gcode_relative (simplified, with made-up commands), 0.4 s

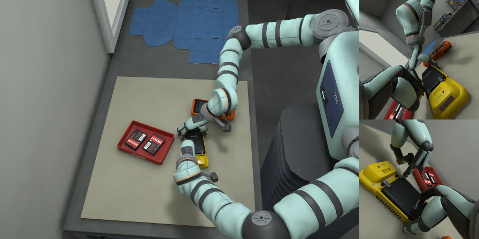R 486 -17 23, 0 0 -100, 99 16 0, 68, tips 12 1 104, 18 81 106, 3 82 105. L 501 64 52, 6 -38 -92, -14 91 -39, 0, tips 18 -37 68, 14 -40 105, 5 -37 62. Base. Camera 465 593 981, 7 -58 -81, -100 -7 -3

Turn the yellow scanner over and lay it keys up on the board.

T1 G91 G1 X0.2 Y-0.3 Z-0.1 A0.0 B0.0 C0.0 S52.6
T2 G91 G1 X-25.4 Y32.7 Z30.6
T2 M100 (index) 0.0 -0.7 -0.9
